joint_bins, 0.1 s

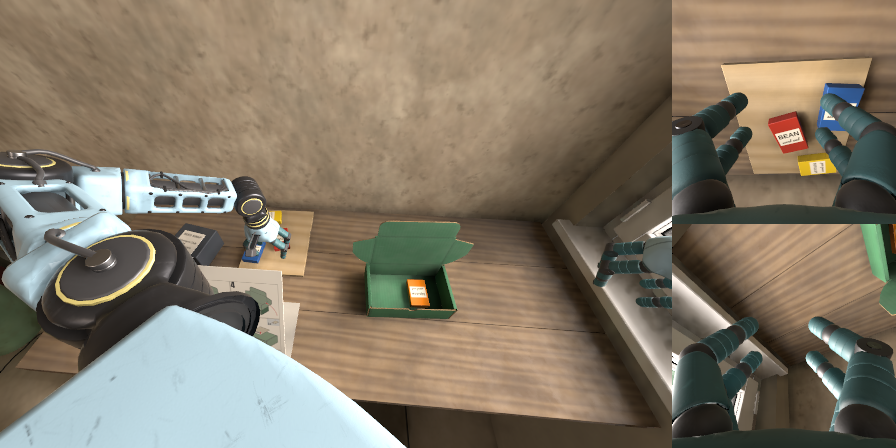R joints 98 41 -96 84 88 -80 -50, 585 -206 310, 21 2 -98, -6 100 1, 44, tips 19 -30 131, 19 30 131, -19 30 131, -19 -30 131. L joints 86 103 -120 118 71 -57 -36, 302 456 107, 6 2 -100, -55 84 -1, 64, tips 19 40 131, 19 -40 131, -19 -40 131, -19 40 131. Torso joints 808. Base. Head 40 50. Camera 112 50 704, 49 41 -77, 64 -77 0

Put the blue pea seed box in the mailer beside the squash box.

128 128 128 128 128 128 128 101 128 128 128 128 128 128 128 128 128 128 128 128 125 124 125 110 139 138 110 146 128 128 128 128 128 128 128 128 128 128 128 128 128 128 128 128 128 128
